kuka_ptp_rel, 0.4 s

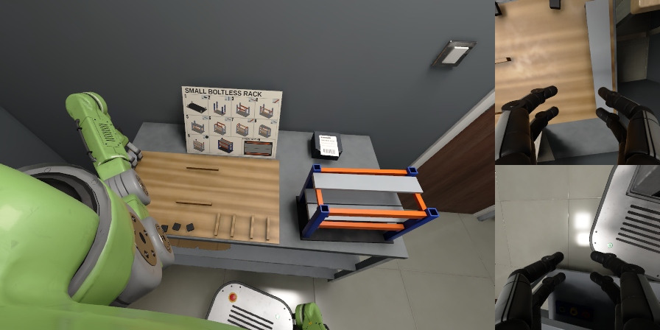R joints -20 -8 -12 52 151 44 95, 158 -220 517, -1 -21 -98, -31 93 -19, 40, tips 18 -28 147, 18 28 147, -18 28 147, -18 -28 147. L joints 53 20 44 41 130 133 -8, 396 625 971, -1 1 -100, -8 100 1, 61, tips 18 38 146, 18 -38 146, -18 -38 147, -18 38 147. Torso joints 790. Base. Head 20 55. Camera 100 27 1627, 54 19 -82, 34 -94 0

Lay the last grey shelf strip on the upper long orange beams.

R: PTP_REL {A1 0.13, A2 -0.11, A3 0.04, A4 0.23, A5 0.02, A6 0.18, A7 -0.26}
R: GRIP(39.8)
L: PTP_REL {A1 9.79, A2 -1.84, A3 0.68, A4 -0.52, A5 2.37, A6 -2.36, A7 0.04}
